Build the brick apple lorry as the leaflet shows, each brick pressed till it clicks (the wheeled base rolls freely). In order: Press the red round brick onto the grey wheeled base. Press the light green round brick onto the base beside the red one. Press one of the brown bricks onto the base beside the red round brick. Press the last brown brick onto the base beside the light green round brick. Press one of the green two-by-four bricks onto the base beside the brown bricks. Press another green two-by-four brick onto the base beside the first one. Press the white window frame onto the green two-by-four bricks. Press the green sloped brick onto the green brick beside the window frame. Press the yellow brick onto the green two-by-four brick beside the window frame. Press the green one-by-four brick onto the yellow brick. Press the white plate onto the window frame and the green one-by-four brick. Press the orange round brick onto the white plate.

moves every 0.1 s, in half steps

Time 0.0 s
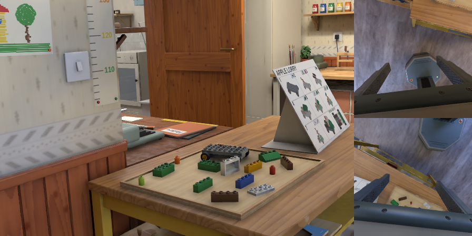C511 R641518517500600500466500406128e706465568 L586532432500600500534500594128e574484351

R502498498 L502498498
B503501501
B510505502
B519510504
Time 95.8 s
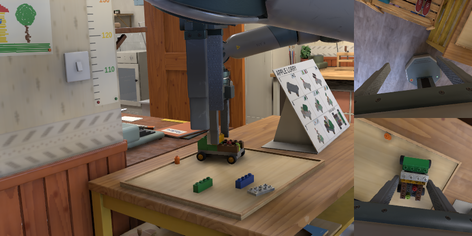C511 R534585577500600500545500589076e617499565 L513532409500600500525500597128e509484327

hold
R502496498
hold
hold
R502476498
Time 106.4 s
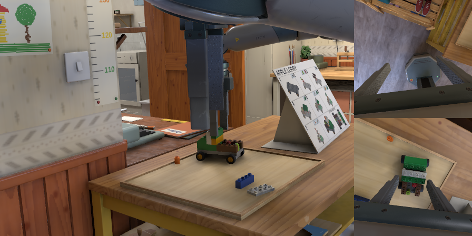C511 R533577578500600500545500589076e617497565 L513532409500600500525500597128e509484327

R505400488500502500500
R511398459500508500500e510464497
R519414428500514500500e518466499
R526442398500518500500e520476500
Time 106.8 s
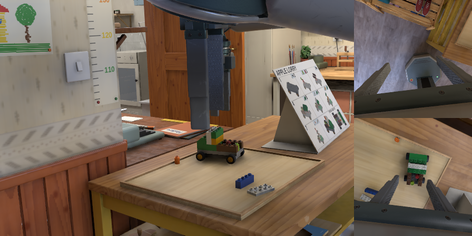C511 R535561572500600500548500588076e620491565 L513532409500600500525500597128e509483326

R529470379500520500500e518486501
R532488371500520498500
R532496369498520498500
R532498369498520498500
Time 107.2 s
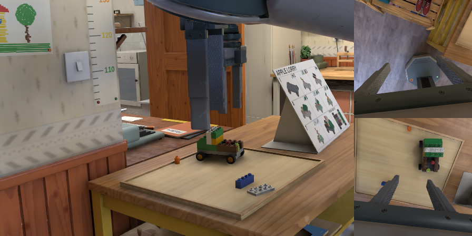C511 R540557551500600501558499581076e624489565 L513532409500600500525500597128e509484327

R532498367498520500500
R532498367498520500500e481484493
R532500367498518500503e475480492
R532510369498520498500e467478491
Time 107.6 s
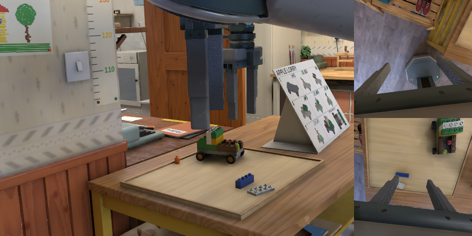C511 R545557529499600501568500574080e623487564 L513532409500600500525500597128e509483327

R530524373498520498500e455484487
R526554390498520498500e451498490
R521582410498518500500e447516490
R517604438498518500500e453528494
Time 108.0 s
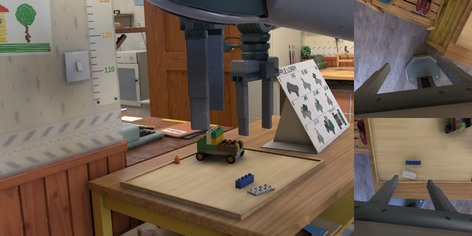C511 R550565510500600501576499565079e615486562 L513532409500600500525500597128e509483327

R511606459498518500500
R506594477498516500500
R505576488498510500500
R504550494
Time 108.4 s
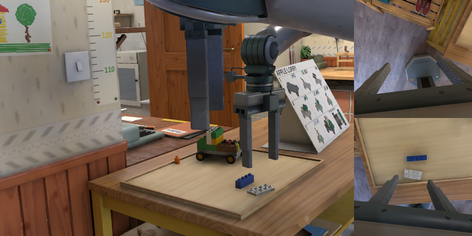C511 R551582505500600500582500558079e609492562 L513532409500600500525500597128e509483327

R502530498
R502512498
R502504498500502500500
hold
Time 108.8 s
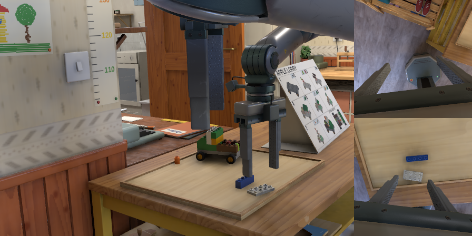C511 R551587505500600500582500557079e609494562 L513532409500600500525500597128e509483327

hold
hold
R500516498
R500536500
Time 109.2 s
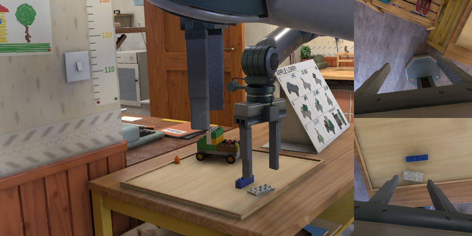C511 R551587505500600500583500556079e608494562 L513532409500600500525500597128e509483327

R500550500e484518497
R500552500e484518497
R500540498
R502530498
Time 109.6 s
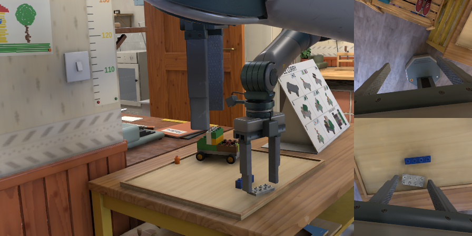C511 R551597505501600500583500557079e606498562 L513532409500600500525500597128e509484327

R502516498
R500508498
R500502498
hold
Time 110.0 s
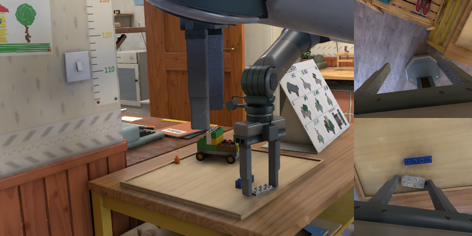C511 R551599505500600500583500556079e605499562 L513532409500600500525500597128e509484327

hold
R502498498500500500470
hold
hold
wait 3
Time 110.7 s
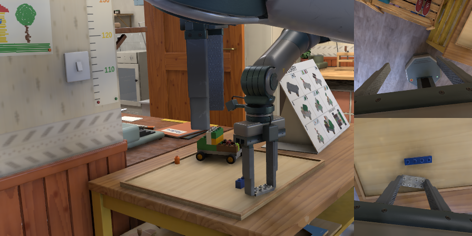C511 R551599505500600500583500556063e605499562 L513532409500600500525500597128e509484327

R502478498500498500500
R502454500500496500500
R498420504500492502500
R497398510500486500500e524458502
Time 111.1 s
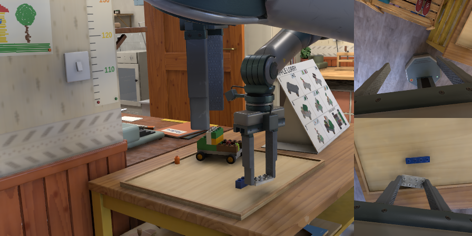C511 R550590506500600499581501559063e608497562 L513532409500600500525500597128e509484327

R494384525500482500500e534452503
R491382539502480500500e536454503
R483400566502482500500e543470507
R477422590500482500500e539486505
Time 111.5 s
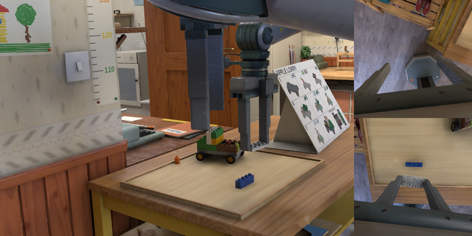C511 R548571514500600500573501568063e615489563 L513532409500600500525500597128e509483327

R470454611500482498500
R469478621500480500500
R468494625502480500500
R468498627502480502500
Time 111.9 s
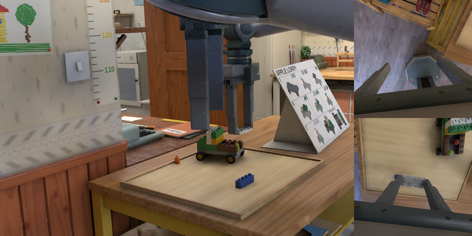C511 R542567535501600499565501576063e622491565 L513532409500600500525500597128e509484327

R466500627502480502500e496506500
R466500627502480502500
R466500627504480502500
R466500627504482502500
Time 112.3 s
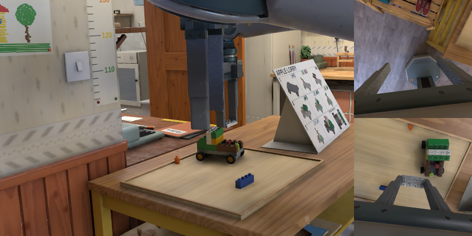C511 R536567557500600498555501583063e622492565 L513532409500600500525500597128e509483327

R467504621504482500500
R469512613502482500500
R475522588504484502500
R483530564504490502500
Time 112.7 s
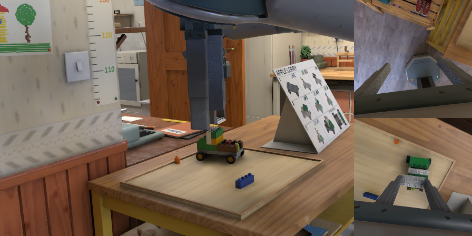C511 R531569575501600498547501588063e616494564 L513532409500600500525500597128e509483327

R491528535504494502500
R495522516
hold
R502504498
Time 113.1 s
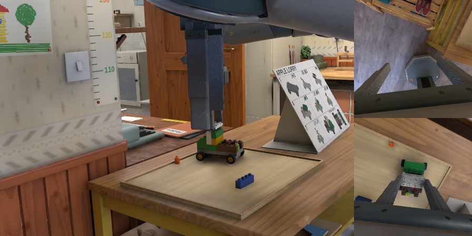C511 R530574580500600500545500589063e614496564 L513532409500600500525500597128e509483326

hold
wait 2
R502498498
R502500496
R502502496
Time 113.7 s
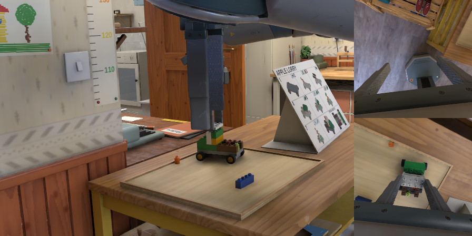C511 R530574579500600500545500589063e614496564 L513532409500600500525500597128e509483327

hold
R502500498
hold
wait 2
R502500498
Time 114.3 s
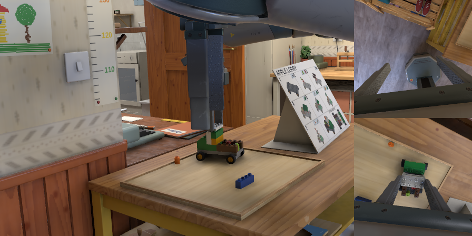C511 R530575579500600500545500589063e614496564 L513532409500600500525500597128e509483327

R500504498
R502510498e488498497
R502514498
R502524498
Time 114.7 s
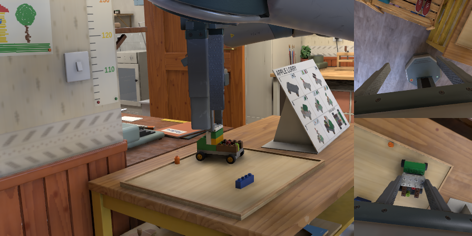C511 R530576579499600500545500589063e614495564 L514532409500600500525500597128e509483327

R502532498
R502534498
hold
hold
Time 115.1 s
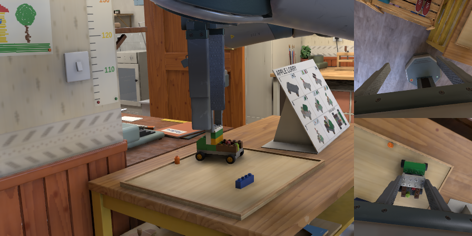C511 R530576580499600501545500589063e613496564 L514532409500600500525500597128e509484327

hold
hold
hold
hold
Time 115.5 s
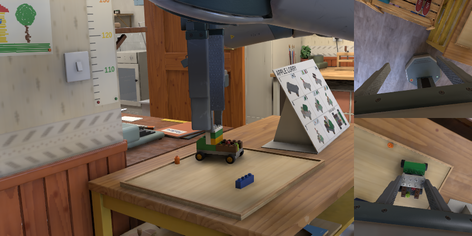C511 R530576580499600501545499589063e613496564 L514532409500600500525500597128e509484327

R506514496
R506502496
R504498496
R504498496498500498514
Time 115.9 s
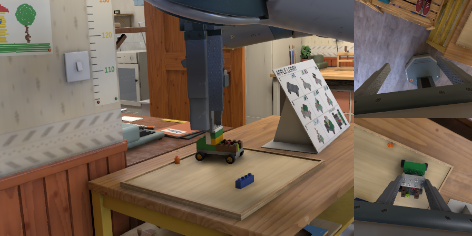C511 R530576580499600501545500589063e613496564 L513532409500600500525500597128e509484327

hold
R504496496
hold
hold
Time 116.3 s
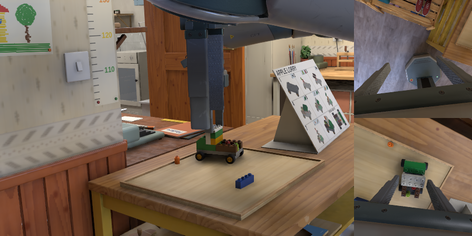C511 R530576579500600500545500589077e613496564 L513532409500600500525500597128e509483326

hold
hold
R502478498
R502456498
R498424496
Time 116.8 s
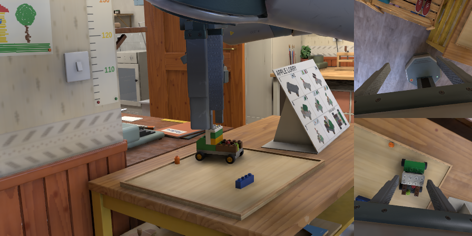C511 R530574580500600500545500589077e614495564 L513532409500600500525500597128e509483327

R487408491500500500489
R454416479
R419444468500500500481
R393480460e380484453
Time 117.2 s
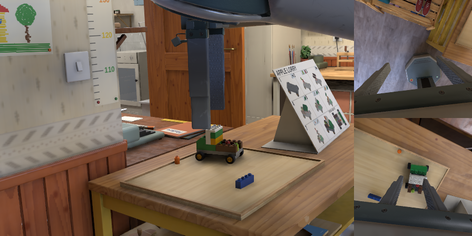C511 R524560577500600500545500589054e608490561 L514532409500600500525500597128e509484326

R384508459500500500487e373498446
R399544464e386516449
R419574470502500500493
R448596480
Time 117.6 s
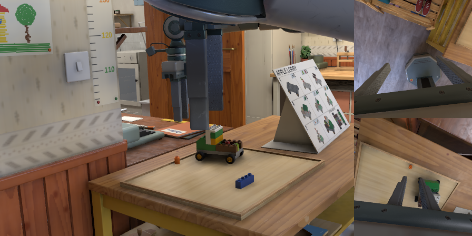C511 R505566571501600499545500589034e588491552 L513532409500600500525500597128e509483327

R469604486
R485592493
R494574494
R500548496500500502500
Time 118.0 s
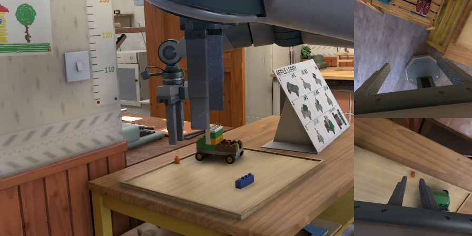C511 R500584569501600500545500589034e582500550 L513532409500600500525500597128e509483327

R502528496
hold
R502502498
hold
hold
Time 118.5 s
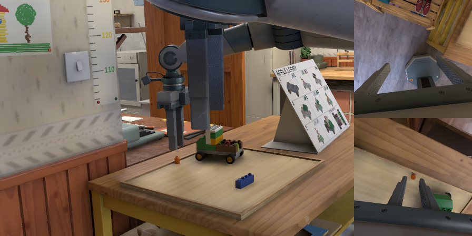C511 R500587569500600500545500589034e582502550 L513532409500600500525500597128e509483327

R502512498
R502530500
R502544500
R500546500
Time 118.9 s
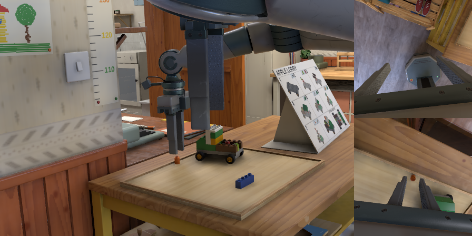C511 R500591569500600500545500589034e581504550 L513532409500600500525500597128e509483327

R500536498
R502526496
R502512496
R502506496
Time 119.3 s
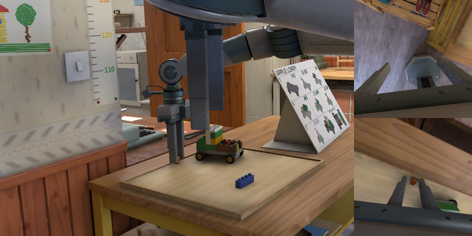C511 R500597570500600500545500589034e581507549 L513532409500600500525500597128e509483327

hold
hold
hold
R502496498500500500466
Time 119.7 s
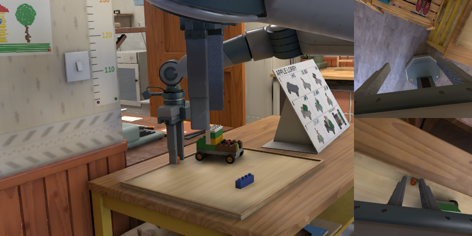C511 R500598569500600500545500589034e580508549 L513532409500600500525500597128e509483327

hold
hold
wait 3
R504478498
R504458498
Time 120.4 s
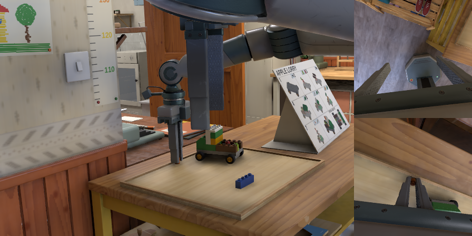C511 R500597569500600500545500589014e581507549 L513532409500600500525500597128e509483327

R506428500
R510406499
R518390505e518442505
R529386508e529444510
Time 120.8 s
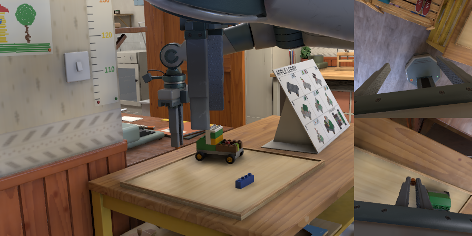C511 R501583570500600500545500589014e584500551 L513532409500600500525500597128e509483327

R547392512e543444517
R566406519e558458526
R588434527
R601462532
